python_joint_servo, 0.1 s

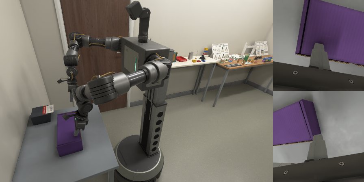R joints 96 28 -115 107 -49 -9 -7, 541 -127 972, 21 27 -94, -9 -95 -29, 0. L joints 93 22 -121 103 -56 -23 -15, 559 168 923, 34 -2 -94, -7 -100 0, 0. Torso joints 821. Base. Camera 560 874 1608, -42 -75 -51, -89 46 6
right.servo_j([1.682, 0.482, -2.008, 1.859, -0.857, -0.158, -0.124])
right.gripper.move(0.000)
left.servo_j([1.628, 0.376, -2.104, 1.804, -0.970, -0.402, -0.263])
left.gripper.move(0.000)
torso.move(0.821)
base.move(0.000, 0.000, 0.000)

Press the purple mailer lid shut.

right.servo_j([1.640, 0.597, -1.980, 1.934, -0.762, -0.240, -0.116])
right.gripper.move(0.024)
left.servo_j([1.681, 0.412, -2.089, 1.840, -0.963, -0.352, -0.368])
left.gripper.move(0.021)
